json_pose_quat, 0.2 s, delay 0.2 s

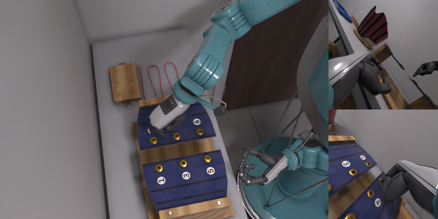R 552 -58 910, -1 0 -100, 99 14 -1, 0, tips 21 44 80, 17 50 125, 6 44 75. L 373 37 822, 83 -54 10, -54 -84 0, 15, tips 18 -26 107, 17 -68 107, 6 -43 75. Base. Camera 636 326 1674, -11 -51 -85, -97 25 -3
{"right": {"position": [0.552, -0.058, 0.910], "rotation": [0.002, -0.655, -0.756, 0.002], "gripper": 0.000, "thumb": [0.021, 0.044, 0.080], "index": [0.017, 0.050, 0.125], "middle": [0.006, 0.044, 0.075]}, "left": {"position": [0.373, 0.037, 0.822], "rotation": [0.211, 0.641, -0.191, 0.713], "gripper": 0.015, "thumb": [0.018, -0.026, 0.107], "index": [0.017, -0.068, 0.107], "middle": [0.006, -0.043, 0.075]}, "base": [0.000, 0.000, 0.000]}

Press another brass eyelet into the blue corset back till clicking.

{"right": {"position": [0.587, -0.059, 0.904], "rotation": [0.002, -0.655, -0.755, 0.001], "thumb": [0.021, 0.044, 0.081], "index": [0.017, 0.048, 0.125]}, "left": {"thumb": [0.018, -0.026, 0.106], "middle": [0.006, -0.044, 0.075]}}
